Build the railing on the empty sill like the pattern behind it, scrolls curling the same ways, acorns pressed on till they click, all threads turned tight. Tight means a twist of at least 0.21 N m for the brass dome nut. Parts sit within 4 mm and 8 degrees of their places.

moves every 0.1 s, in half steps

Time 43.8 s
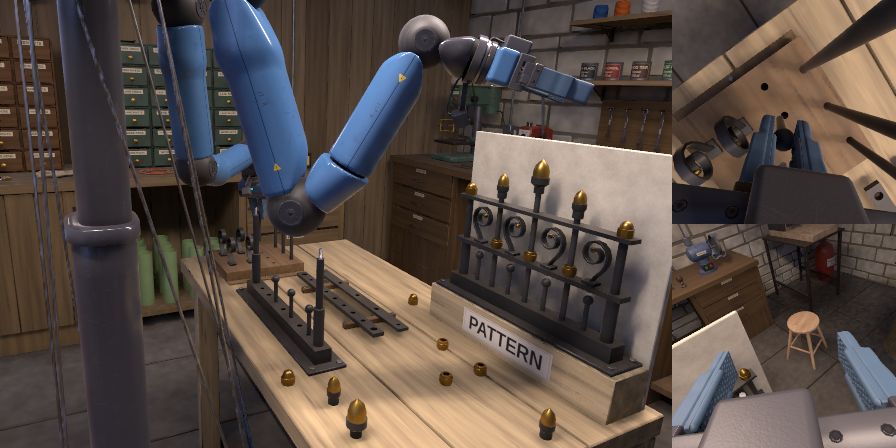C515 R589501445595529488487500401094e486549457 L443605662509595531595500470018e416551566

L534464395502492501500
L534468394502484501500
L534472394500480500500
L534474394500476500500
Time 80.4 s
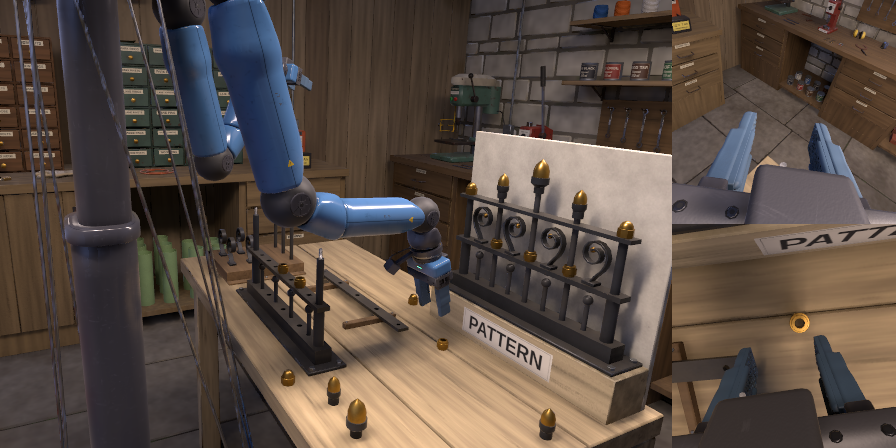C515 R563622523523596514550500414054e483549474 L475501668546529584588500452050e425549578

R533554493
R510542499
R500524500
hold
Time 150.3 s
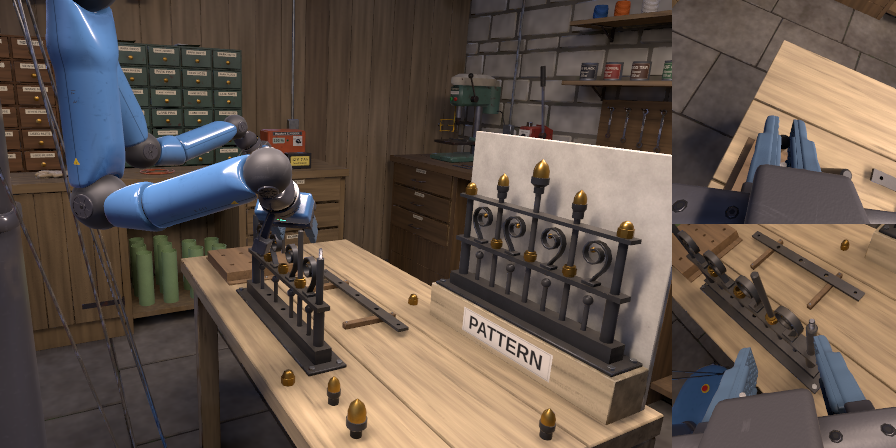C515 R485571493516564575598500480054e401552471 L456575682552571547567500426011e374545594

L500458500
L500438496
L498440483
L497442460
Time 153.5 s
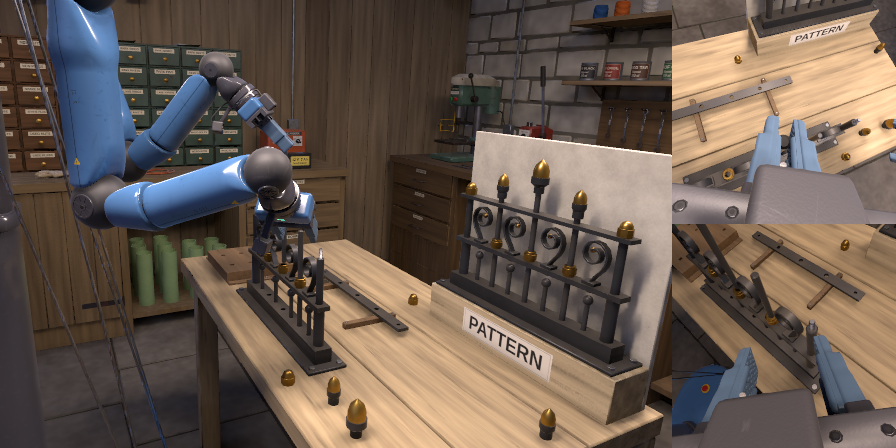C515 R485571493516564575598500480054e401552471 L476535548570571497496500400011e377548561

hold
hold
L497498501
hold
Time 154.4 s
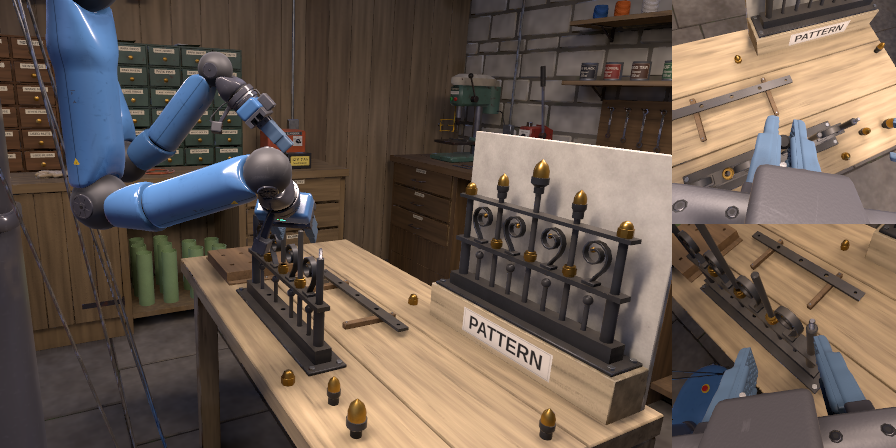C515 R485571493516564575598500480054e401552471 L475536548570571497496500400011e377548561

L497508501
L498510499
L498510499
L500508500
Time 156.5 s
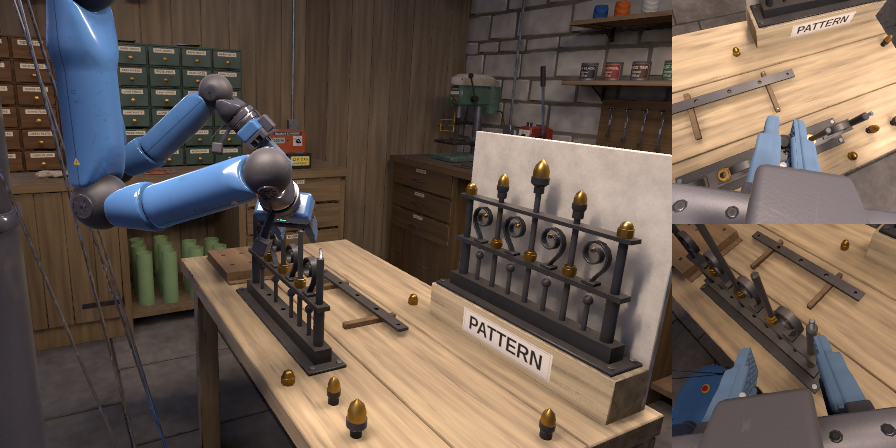C515 R485571493516564575598500480054e401552471 L476549547570571497496500400011e369550563

L499578502
L497576501
L497560501
L498542499
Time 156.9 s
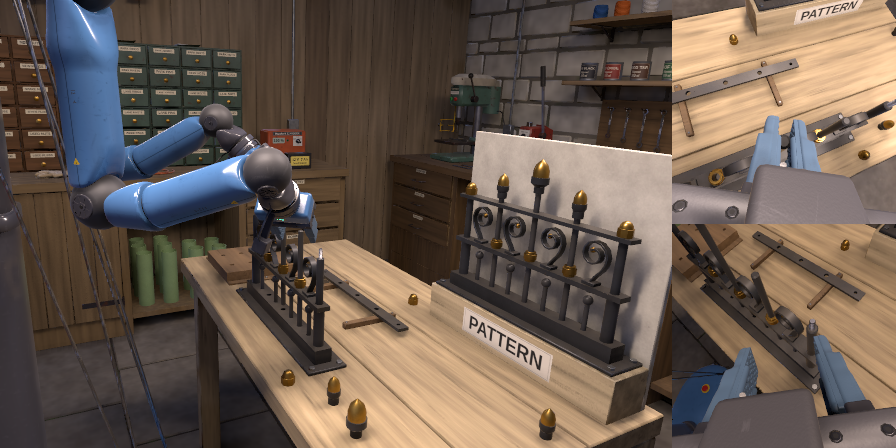C515 R485571493516564575598500480054e401552471 L475564548570571497496500400011e361551564

L498534499
L498536499
L498536499
L498532499
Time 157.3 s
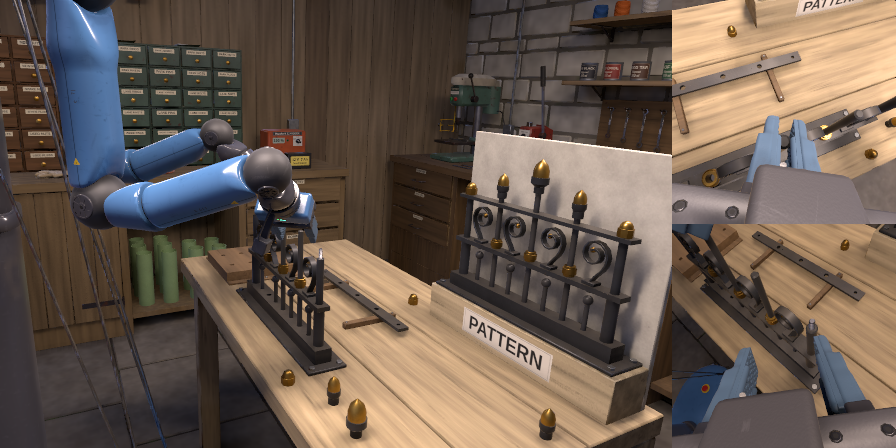C515 R485571493516564575598500480054e401552471 L475572547570571497496500400011e359552565

L500520500
hold
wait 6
L500500500500500500529
hold
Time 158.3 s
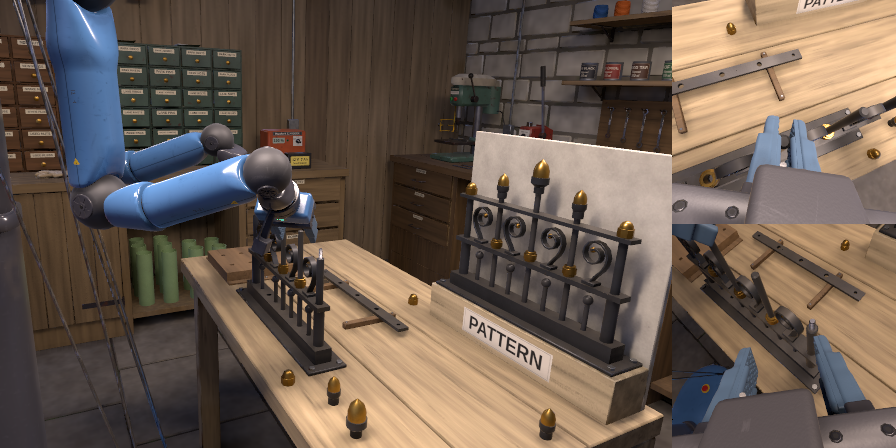C515 R485571493516564575598500480054e401552471 L476574548570571497496500400011e358552565

hold
hold
hold
hold
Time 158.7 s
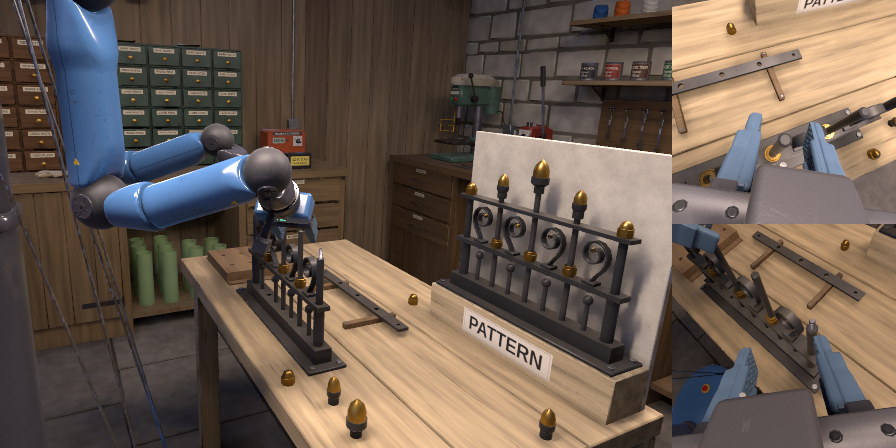C515 R485571493516564575598500480054e401552471 L476574548570571497496500400040e358552565

hold
hold
L500484500
L500458500
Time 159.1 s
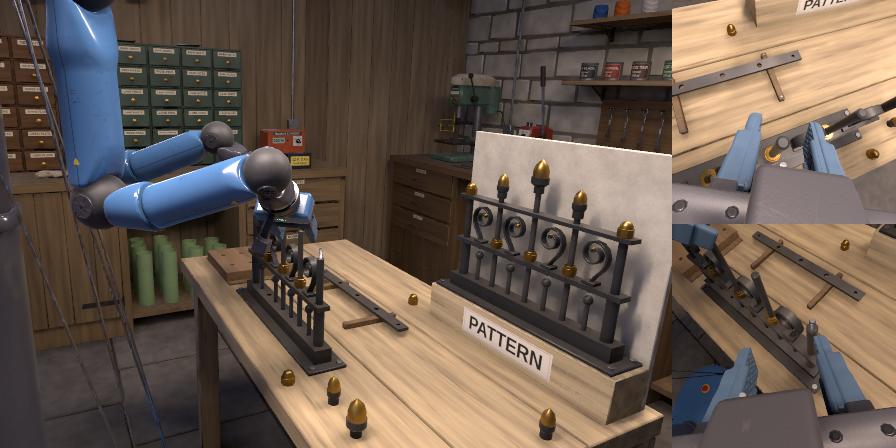C515 R485571493516564575598500480054e401552471 L476572548570571497496500400040e359552565

L498440508
L496434525500496500500
L495444552500490500500
L491462584500486500500
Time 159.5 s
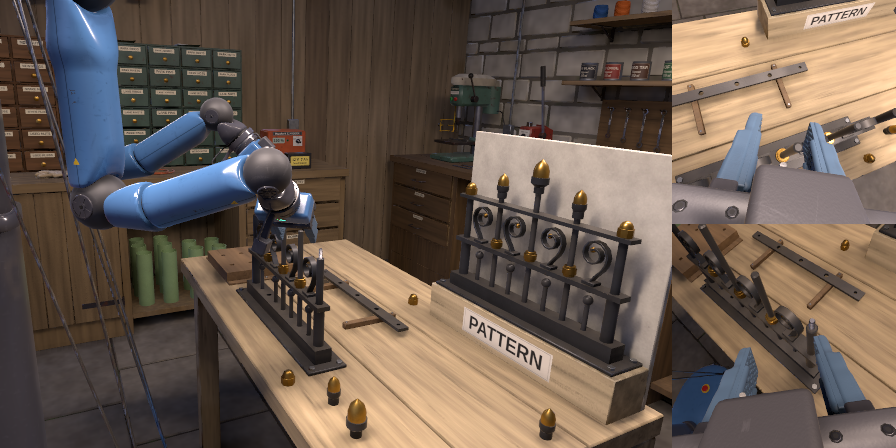C515 R485571493516564575598500480054e401552471 L475559556570571500500500400040e361551565

L488478607500482500500
L486492619502478501500
L486498624502476501500
L486500624500474500500
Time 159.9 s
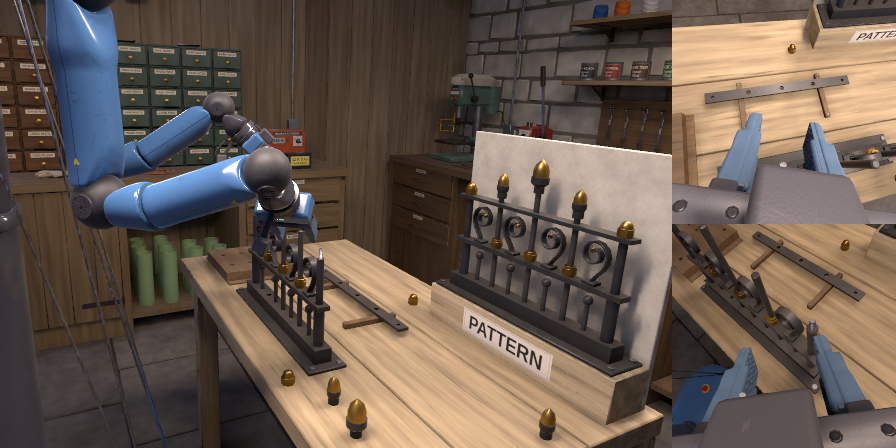C515 R485571493516564575598500480054e401552471 L471557582569571511516500401040e360552567

L486502624500472500500
L484502623500472500500
L486500624503472499500
L485500626503472499500
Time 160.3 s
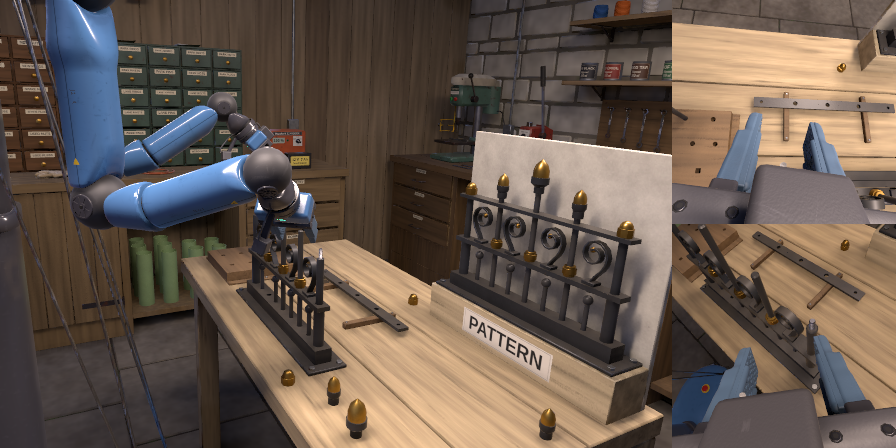C515 R485571493516564575598500480054e401552471 L467557609566571525536500407040e361551569

L485502626500472500500
L483502625500472500500
L483502625502472501500
L484502623502474501500
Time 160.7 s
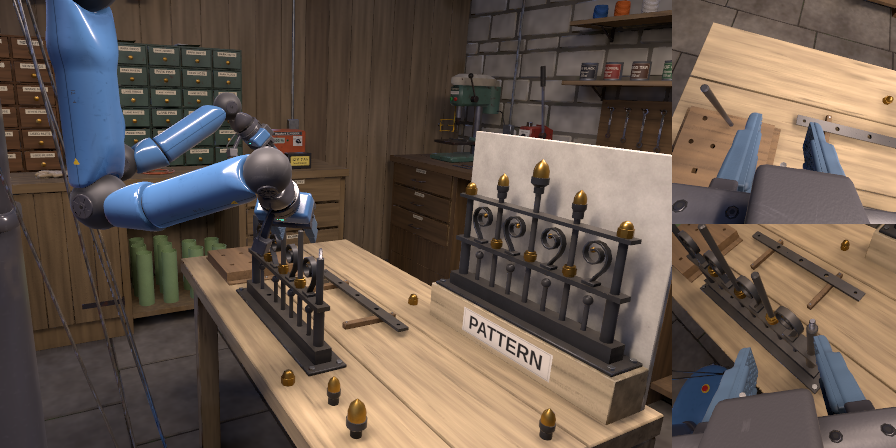C515 R485571493516564575598500480054e401552471 L463558636559571538554500416040e366550575

L485506621500476500500
L486516615500478500500
L487532595502482501500
L491548568502488501500
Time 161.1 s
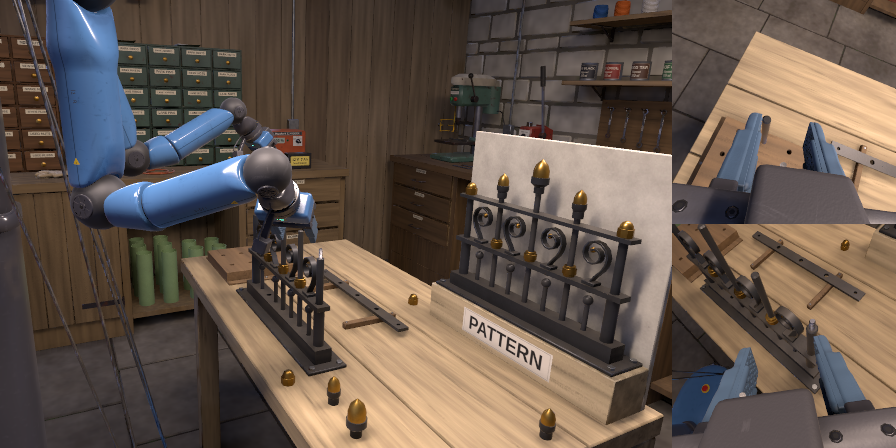C515 R485571493516564575598500480054e401552471 L459563659553571546566500425040e371548583

L495554538503492499500
L498552512
L500538500500500500500
L501516498
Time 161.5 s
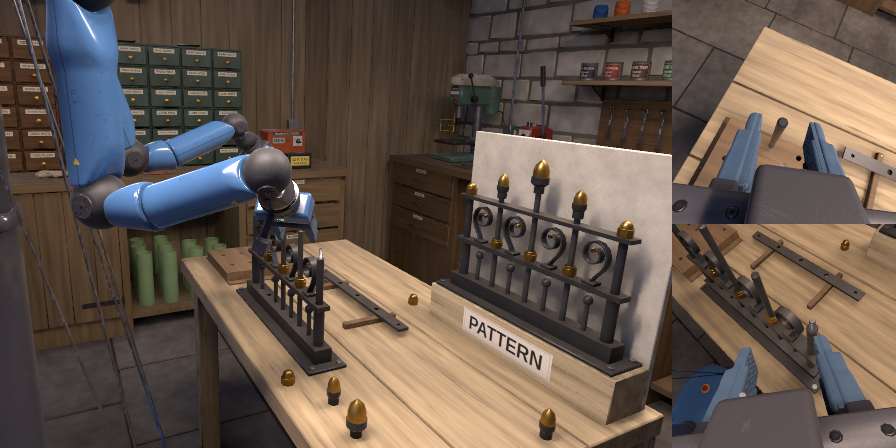C515 R485571493516564575598500480054e401552471 L459572662552571547567500426040e370549583

hold
hold
hold
L512522511
L524544519
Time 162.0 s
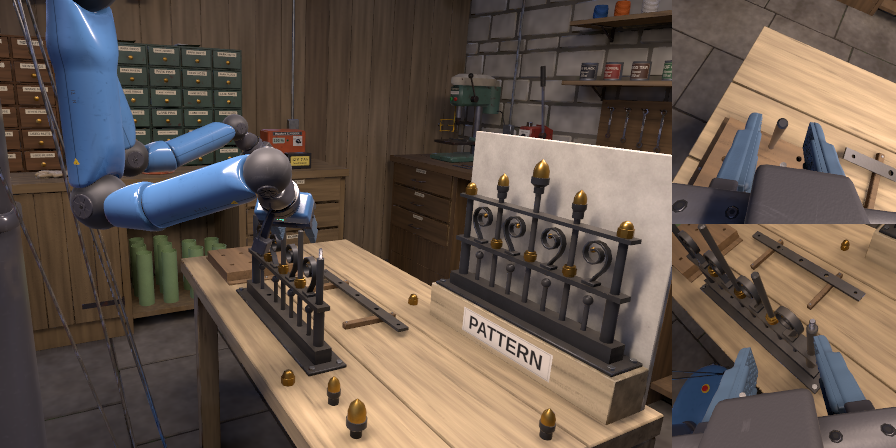C515 R485571493516564575598500480054e401552471 L460574663552571547567500426040e371548583

L524546519
L517534516
L509516509
L502504501
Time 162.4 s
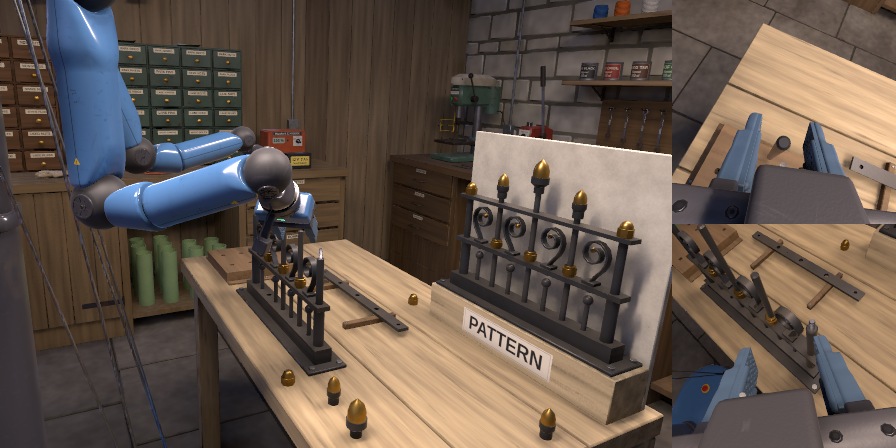C515 R485571493516564575598500480054e401552471 L464582667552571547567500426040e374547586

hold
hold
hold
hold
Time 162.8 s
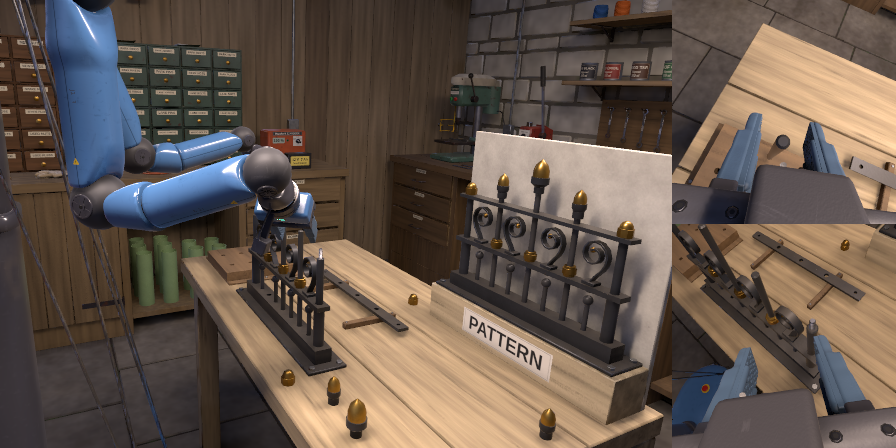C515 R485571493516564575598500480054e401552471 L464582666552571547567500426040e374547586

L500500500500500500460
hold
hold
hold
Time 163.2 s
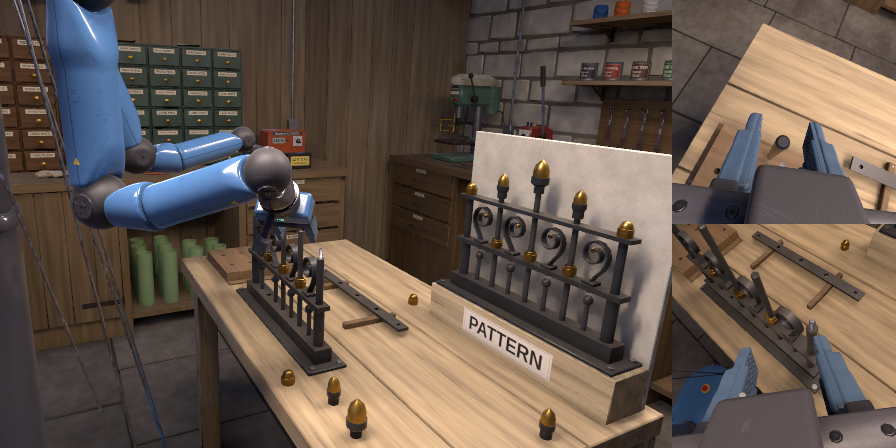C515 R485571493516564575598500480054e401552471 L464582666552571547567500426033e374547586

hold
hold
hold
hold
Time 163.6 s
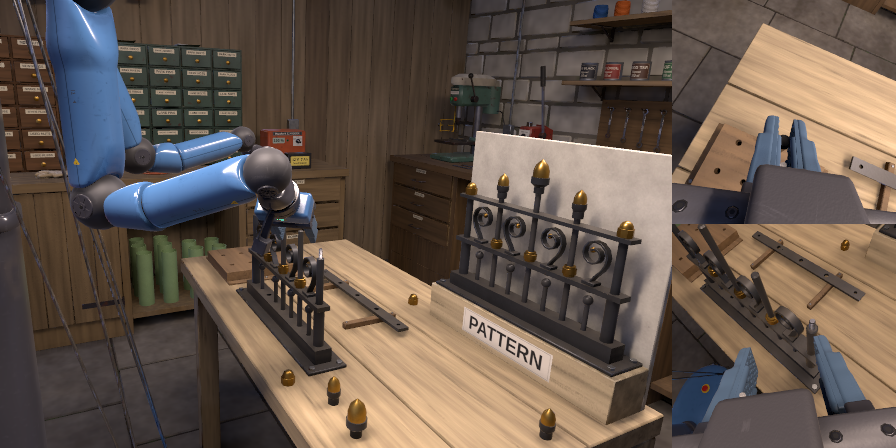C515 R485571493516564575598500480054e401552471 L464582666552571547567500426011e374547586

R490500515498500499500 L499484502
R472502544496500500500 L499458502
R457502572492502502500 L500438496
R446502587485504503500 L500436484
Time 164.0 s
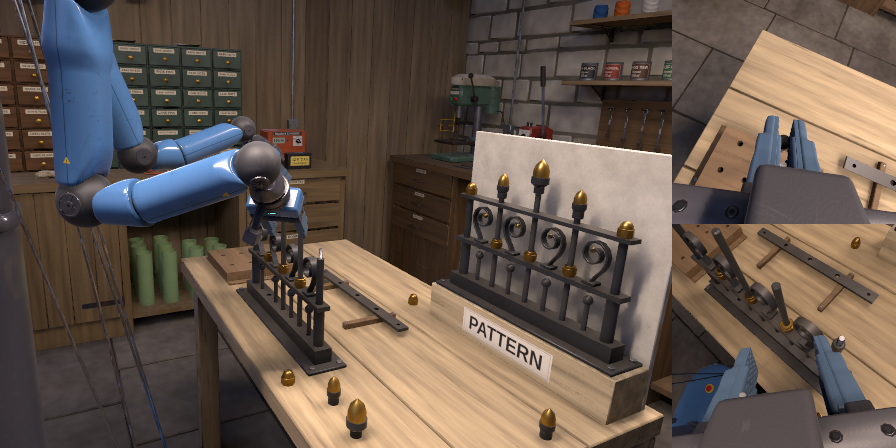C515 R478572505516568571598500479054e394552472 L464573665552571547567500426011e374547586

R445504591486514501500 L501438464
R448506588492530502500 L505436437501502498500
R448506583499536502500 L510436414501508498500
R449504582505532498500 L514438403501518498500
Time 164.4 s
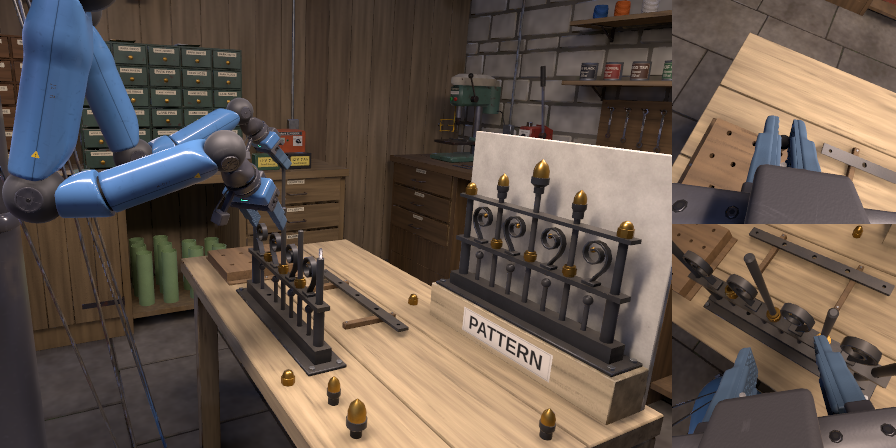C515 R466573524529572563591500459054e377548464 L465560651554571545564500423011e373548582

R451500578509524496500 L516440398503530499500
R459500564509514496500 L519442392502540501500
R470500547 L524442388500548500500
R486500526 L529444384501554498500
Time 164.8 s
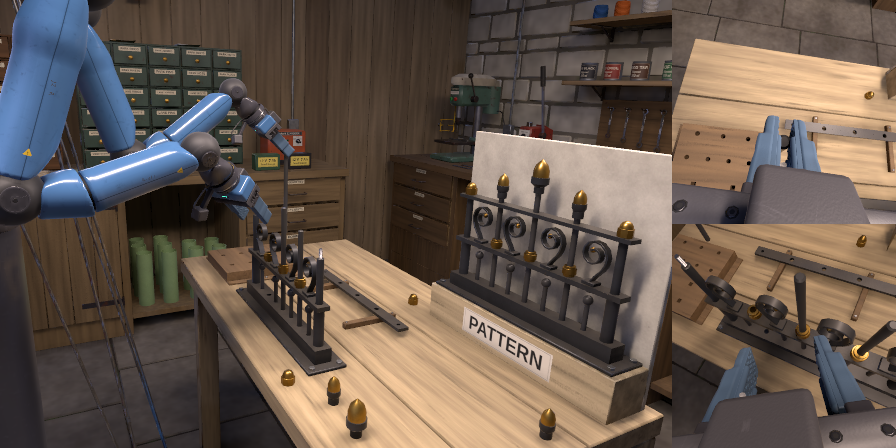C515 R458573536536569563587499451054e375546450 L470547627565571527538501407011e373549579

L532446381501556498500
L530450377498560499500
L524456375498560499500
R498500499 L510464371501558498500
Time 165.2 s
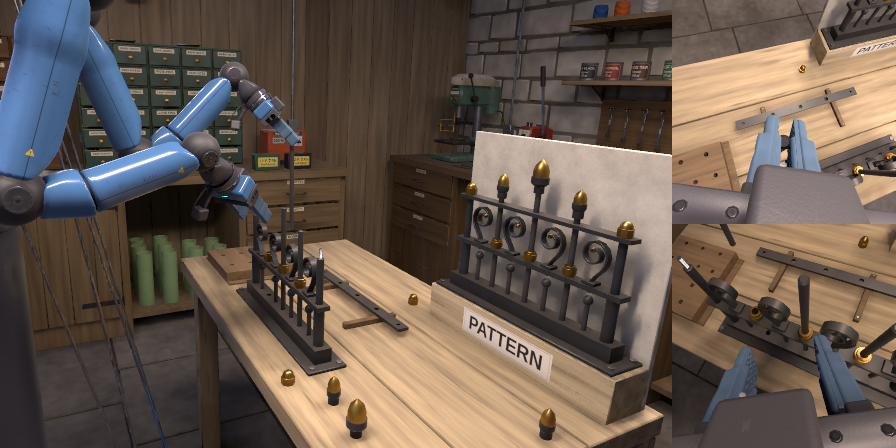C515 R458573537536569563587500451054e376546450 L476537601570571497495500400011e378547578

L492472371500552500500
L469486376500538500500
L450500389500524500500
L445514412498514499500
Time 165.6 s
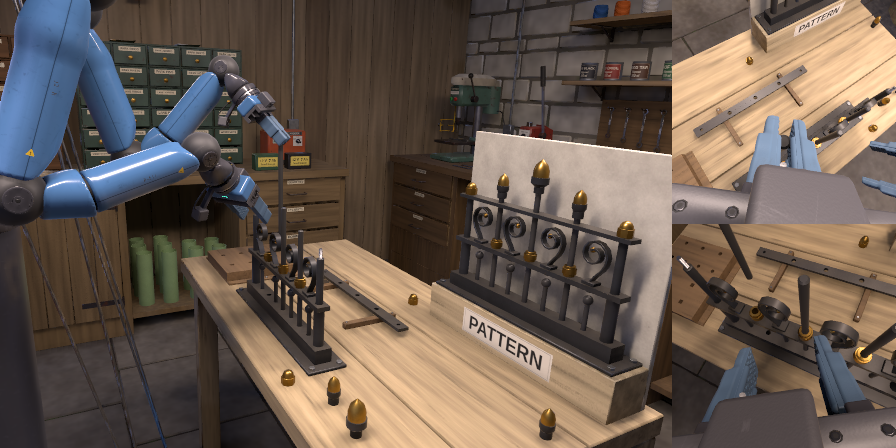C515 R458573537536569563587500451054e376546450 L469535575567571480471501404011e375549573

L453526436
L472536467
L491536491
L500522500
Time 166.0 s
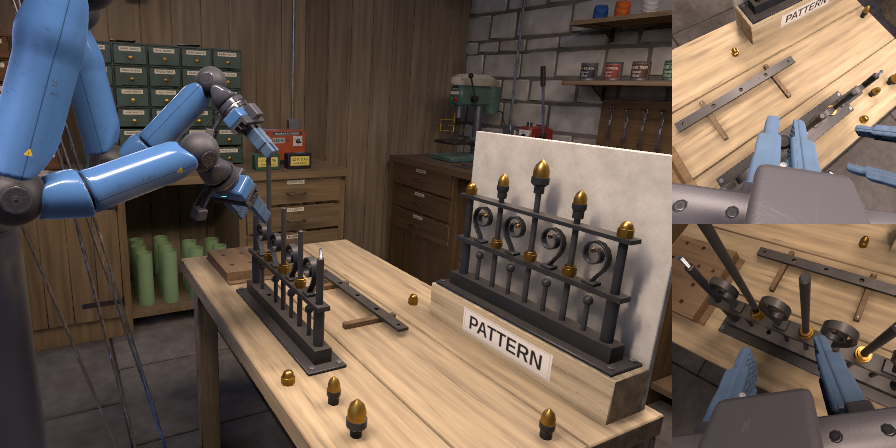C515 R458573537536569563587500451054e376546450 L464543569567571479470500405011e364551569

hold
hold
L499498497
hold
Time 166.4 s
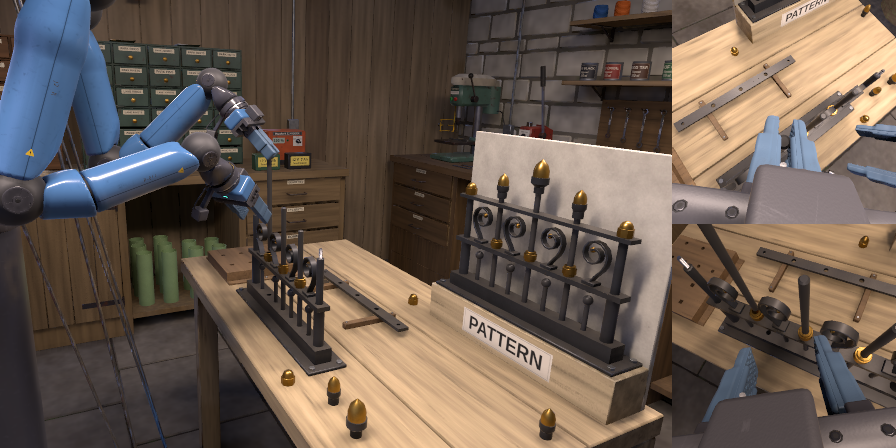C515 R458573537536569563587500451054e376546450 L464543569567571479470500405011e364551569

hold
hold
L498498499
hold
hold
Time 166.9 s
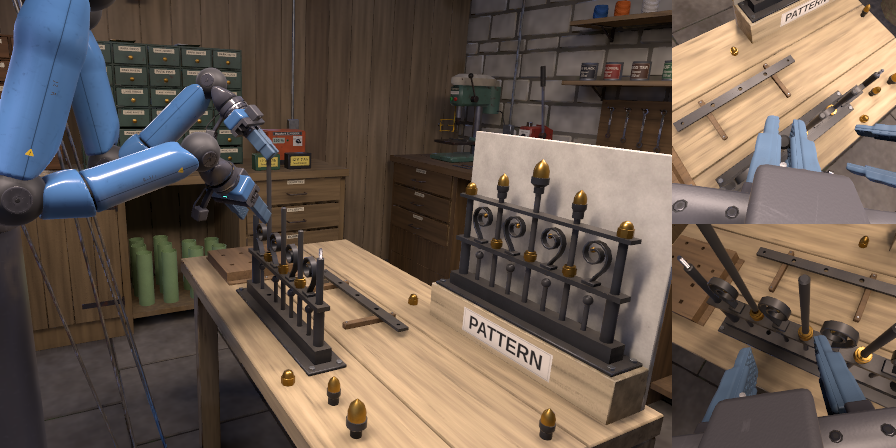C515 R458573537536569563587500451054e376546450 L464543569567571479470500405011e363551569

hold
L497500501
L496504503
L496508503
L499508502
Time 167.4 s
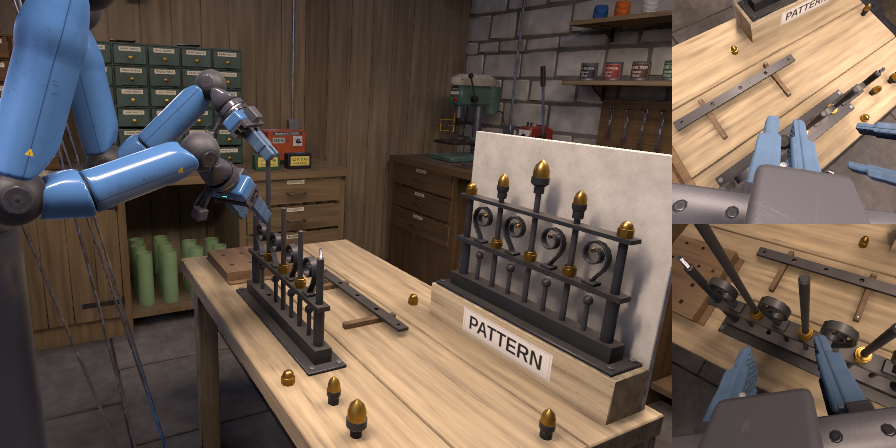C515 R458573537536569563587500451054e376546450 L464544569567571479470500405011e362551569

L500508500
L498510499
L498510499
L500510500
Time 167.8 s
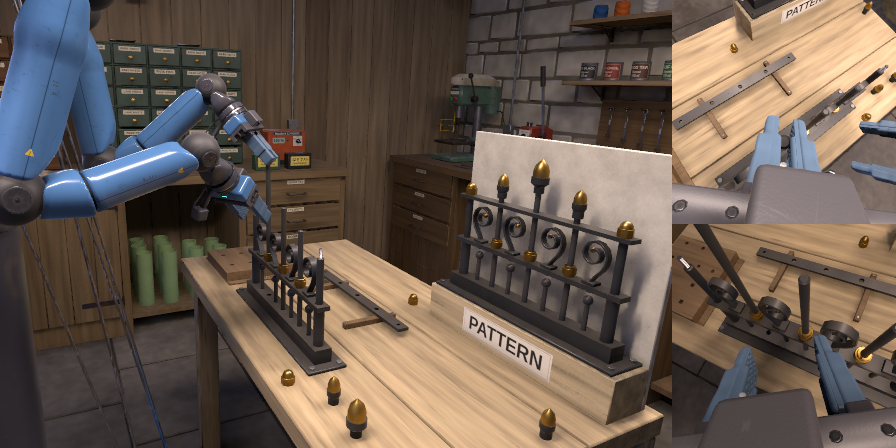C515 R458573537536569563587500451054e376546450 L464546569567571479470500405011e361551568

L500510500
L498510499
L498510499
L500508500
